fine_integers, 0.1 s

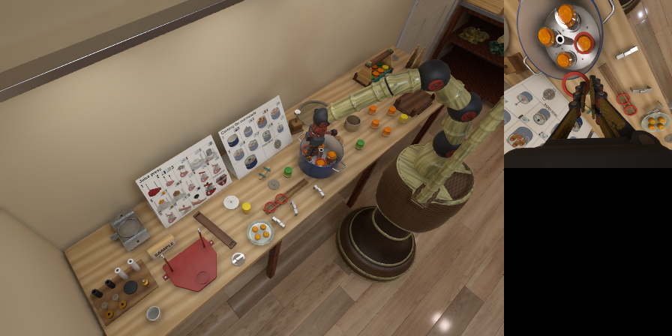R 495 369 212, 10 -6 -99, -79 60 -11, 6. Base. Camera 13 1244 1435, 41 -40 -82, -70 -72 0
49528,36883,21238,-13681,27524,-1471,645,0,0,0

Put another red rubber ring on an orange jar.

51879,32208,18692,-11176,28819,-1608,0,-4,-9,-2
